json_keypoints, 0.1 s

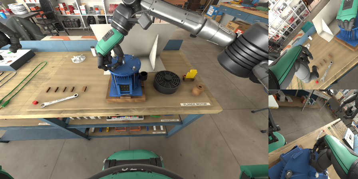R 441 75 178, 1 -1 -100, -43 90 -1, 1, tips 17 34 105, 19 57 107, 6 44 72, -10 40 64, -21 39 57. L 376 327 275, 0 0 -100, -98 18 0, 11, tips 17 -28 107, 18 -66 108, 6 -43 74, -10 -40 66, -22 -39 59. Base. Head -2 43. Camera 145 -3 411, 62 -2 -78, -3 -100 0
{"right": {"points": [439.8, 76.1, 297.7, 445.2, 65.5, 177.8, 436.1, 84.6, 177.6], "thumb": [17.3, 34.0, 105.1], "index": [18.7, 56.6, 106.9], "middle": [6.2, 43.6, 71.5], "ring": [-9.8, 40.1, 63.7], "little": [-21.3, 39.3, 57.4]}, "left": {"points": [376.4, 327.0, 395.1, 361.0, 329.4, 275.1, 391.8, 323.7, 275.1], "thumb": [17.2, -28.2, 106.8], "index": [17.6, -65.7, 107.6], "middle": [6.4, -43.3, 73.7], "ring": [-9.5, -39.8, 66.0], "little": [-21.5, -38.8, 59.5]}, "base": [0.0, 0.0, 0.000], "head": [-0.034, 0.749]}

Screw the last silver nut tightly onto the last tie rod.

{"right": {"points": [439.3, 73.6, 299.3, 439.5, 63.0, 179.4, 440.0, 83.5, 179.3], "thumb": [19.3, 48.0, 98.1], "index": [21.6, 42.6, 98.9], "middle": [6.2, 43.6, 68.5], "ring": [-9.8, 40.0, 60.7], "little": [-20.3, 40.3, 55.4]}, "left": {"points": [375.3, 327.3, 395.4, 360.0, 329.7, 275.4, 390.8, 324.1, 275.4], "thumb": [17.2, -28.2, 106.7], "index": [17.6, -65.5, 107.5], "middle": [6.4, -43.4, 73.9], "ring": [-9.5, -39.8, 66.1], "little": [-21.2, -38.9, 58.9]}, "base": [-0.1, 0.0, 0.000]}
